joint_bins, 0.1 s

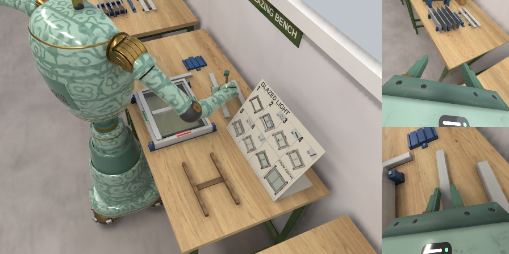R joints 15 46 -21 75 -97 58 -88, 486 -346 886, 48 60 -64, 78 -63 0, 25. L joints 80 107 -118 134 10 -58 -63, 341 506 1044, 74 35 -58, 42 -91 -2, 80. Torso joints 441. Base. Camera -552 -998 2017, 50 41 -76, 63 -78 0

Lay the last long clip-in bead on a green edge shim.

128 129 128 130 128 128 130 0 128 128 128 128 128 128 128 186 128 128 128 128
